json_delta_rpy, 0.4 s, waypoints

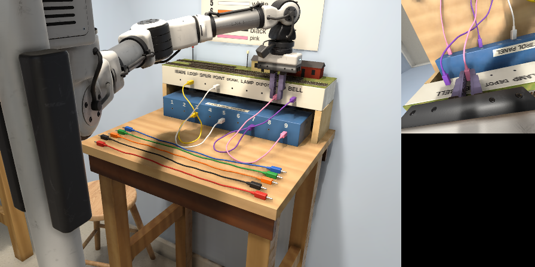R 868 -106 131, 0 0 -100, -1 100 0, 11. Base. Camera -59 -447 407, 77 50 -38, 55 -84 1

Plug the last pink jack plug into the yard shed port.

{"arm": {"position": {"x": -0.1, "y": -0.1, "z": 0.0}, "rotation": {"roll": 0.0, "pitch": 0.0, "yaw": -0.2}, "grip": 0.23}, "base": {"forward": -0.2, "left": 0.0, "turn_left": 0.0}}
